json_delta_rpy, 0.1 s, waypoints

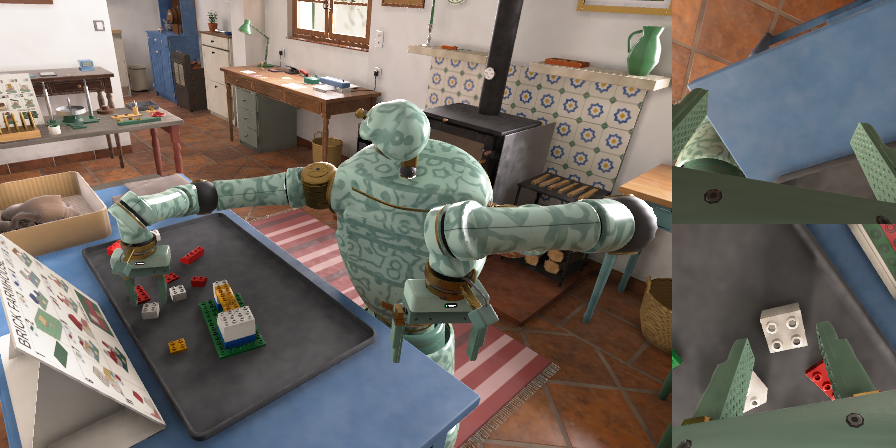R 576 -431 49, 0 0 -100, 64 -77 0, 49. L 568 196 182, 1 0 -100, 53 -85 1, 110. Base. Camera 1105 281 664, -80 -39 -46, -46 89 4

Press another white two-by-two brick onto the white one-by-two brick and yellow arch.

{"right": {"position": {"x": 2.1, "y": 1.4, "z": -11.2}, "rotation": {"roll": -0.1, "pitch": -0.1, "yaw": -0.4}}, "left": {"position": {"x": -0.1, "y": -0.2, "z": -0.2}, "rotation": {"roll": 0.0, "pitch": -0.3, "yaw": -0.1}}, "base": {"forward": -0.4, "left": -0.7, "turn_left": 0.0}}
